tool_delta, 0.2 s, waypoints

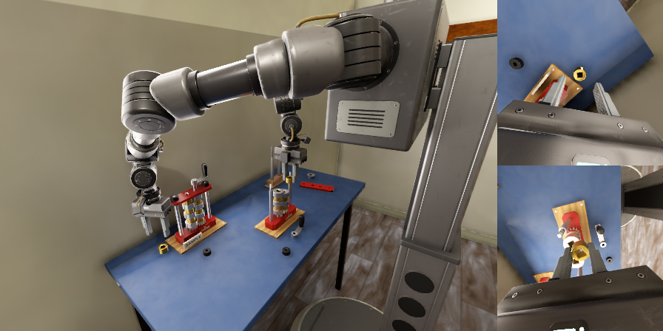R 140 368 788, 0 100 0, 76 0 -65, 30. L -323 466 622, 0 100 0, -98 0 20, 54. Base. Camera 553, -2 37 93, 100 5 0

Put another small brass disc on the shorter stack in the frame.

R494480508500499499490 L493501534499500506500 B500500500
